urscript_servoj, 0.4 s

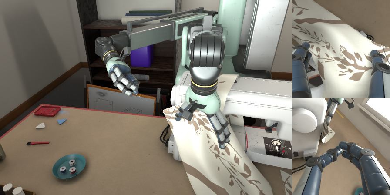R joints -55 90 221 69 -80 -26, 257 519 253, -66 67 -35, 50 74 46, 0, tips 0 -6 145, 12 3 146, -12 8 147. L joints 90 101 72 -1 -114 60, 42 600 193, -2 -22 -97, 87 -48 9, 126, tips 0 74 146, 12 -74 147, -12 -74 147. Torso joints 589. Camera 60 1096 573, 23 -84 -50, -97 -24 -4
servoj([-0.9589, 1.5724, 0.221, 1.2048, -1.4032, -0.4480]) # right
rq_move(255) # right
set_thumb([0.000, -0.006, 0.145]) # right
set_index([0.012, 0.003, 0.146]) # right
set_middle([-0.012, 0.008, 0.147]) # right
servoj([1.5766, 1.7619, 0.072, -0.0208, -1.9848, 1.0473]) # left
rq_move(0) # left
set_thumb([0.000, 0.074, 0.146]) # left
set_index([0.012, -0.074, 0.147]) # left
set_middle([-0.012, -0.074, 0.147]) # left
set_torso([0.589])

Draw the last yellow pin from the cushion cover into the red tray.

servoj([-0.8507, 1.5696, 0.180, 1.1588, -1.2120, -0.3107]) # right
set_thumb([0.000, -0.002, 0.144]) # right
set_index([0.012, 0.001, 0.145]) # right
set_middle([-0.012, 0.004, 0.145]) # right
servoj([1.5755, 1.7618, 0.071, -0.0236, -1.9841, 1.0398]) # left
set_thumb([0.000, 0.075, 0.146]) # left
